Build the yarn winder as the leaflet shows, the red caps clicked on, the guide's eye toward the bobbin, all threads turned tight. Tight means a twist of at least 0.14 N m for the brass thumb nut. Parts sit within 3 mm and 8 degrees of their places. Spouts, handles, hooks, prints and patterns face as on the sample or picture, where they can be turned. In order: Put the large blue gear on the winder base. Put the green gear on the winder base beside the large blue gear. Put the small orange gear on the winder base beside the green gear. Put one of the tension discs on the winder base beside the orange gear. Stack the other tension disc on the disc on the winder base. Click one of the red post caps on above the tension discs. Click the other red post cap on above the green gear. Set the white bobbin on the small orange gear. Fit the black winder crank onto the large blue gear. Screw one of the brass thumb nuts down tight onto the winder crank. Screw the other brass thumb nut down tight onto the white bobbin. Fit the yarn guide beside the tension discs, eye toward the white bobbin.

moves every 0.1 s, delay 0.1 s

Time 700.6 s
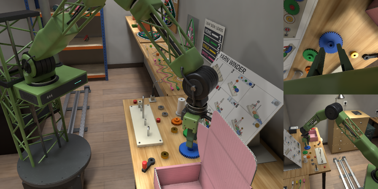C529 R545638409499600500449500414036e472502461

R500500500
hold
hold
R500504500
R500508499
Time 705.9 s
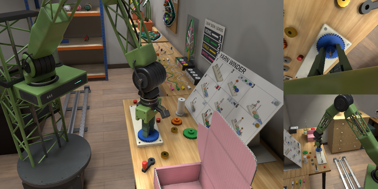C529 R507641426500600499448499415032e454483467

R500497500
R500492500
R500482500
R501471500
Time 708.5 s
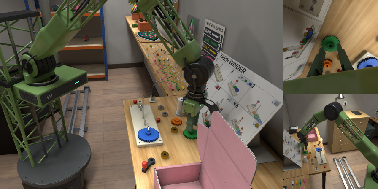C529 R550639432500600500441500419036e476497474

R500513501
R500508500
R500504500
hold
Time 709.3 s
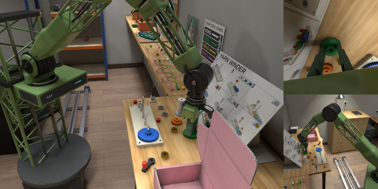C529 R550645433500600500441500419032e478501473

hold
hold
hold
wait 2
R500494500
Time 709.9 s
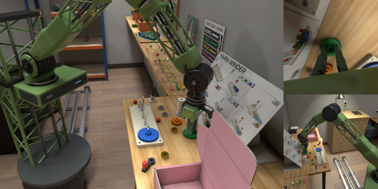C529 R550645433500600500441500419023e478501473

R499487500
R494475501
R486467503500501500500
R472469506500502500500
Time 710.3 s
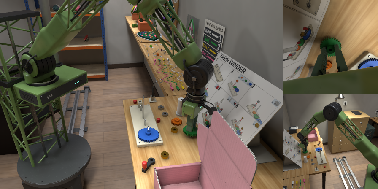C529 R549639433500600500441500419023e475497475

R460479509501502500500
R452489511501502500500
R449494512
R449498512500501501500
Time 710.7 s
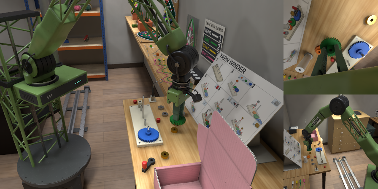C529 R533629436501600500439501421023e463484478

R450498511500502501500
R454500510
R460503510500501501500
R474507507500501501500
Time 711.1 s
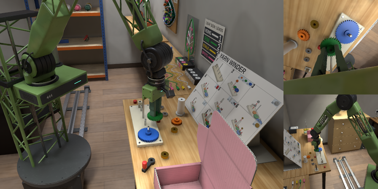C529 R511628441500600500437500422023e451474480

R488509503
R496507500
hold
hold
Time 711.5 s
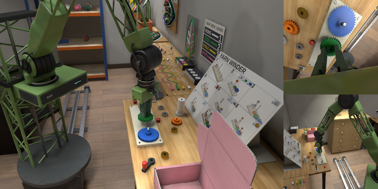C529 R504632443500600500437500423023e450473479

hold
hold
R501503500
R501506500
R500508500
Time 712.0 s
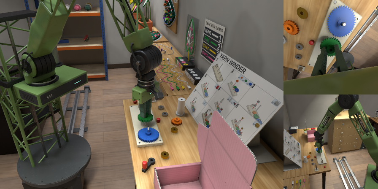C529 R504632443500600500437500423023e450474479

R499509500
R500513500
R501516500
R500513500
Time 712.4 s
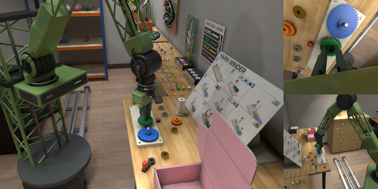C529 R504636443499600500437500423023e452476478

R500508500
R500504500
hold
hold
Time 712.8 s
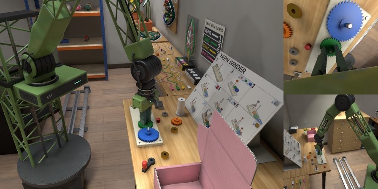C529 R504641443500600500437500423023e455478476

hold
hold
R500500500500501500510
R500500500500501500509
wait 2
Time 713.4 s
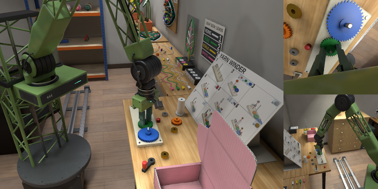C529 R504641443500600500436500423032e455478476

R500497500
R500491500
R503481502502500502500
R508471504505500506503
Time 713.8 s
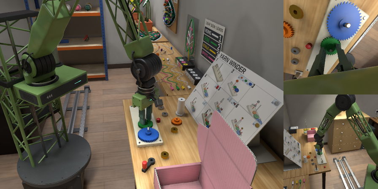C529 R504638443499600500436500423032e454477477

R521472508508500509500
R535484513511500512500
R545497516512501514500
R549503516512501514500
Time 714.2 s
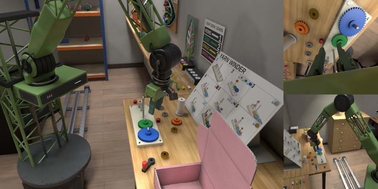C529 R515628447484598513436500423035e457478479

R545507516512501513500
R540514514511501512500
R529517511509500510500
R515516507506500507500
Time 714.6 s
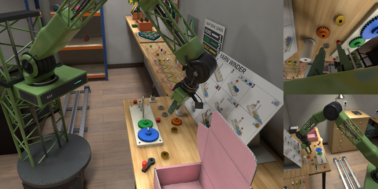C529 R534632454467590529435500424035e476497477

R504511502504500503500
R500505500502500501500
R500502500
hold
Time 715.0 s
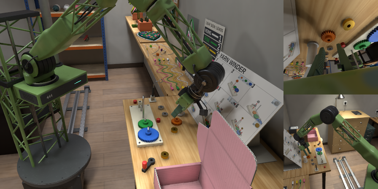C529 R536636455462586533435500424035e483505475

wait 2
R500504500
R500508501499500500500
R500513501
R500515501
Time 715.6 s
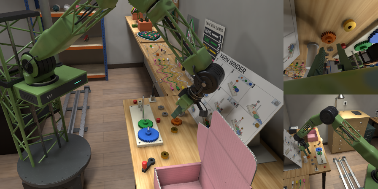C529 R536637455462587533435500424035e483506474

R500513500
R500508500
R500504500
hold
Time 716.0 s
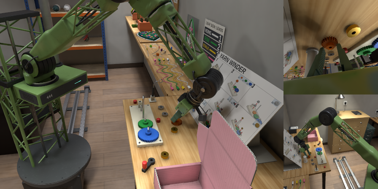C529 R536643455462587532435500424035e485509474

hold
R500500500500500500479
hold
hold
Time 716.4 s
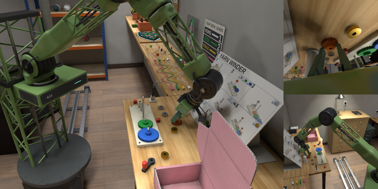C529 R536643455462587532435500424031e485509474

hold
hold
hold
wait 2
R500493500
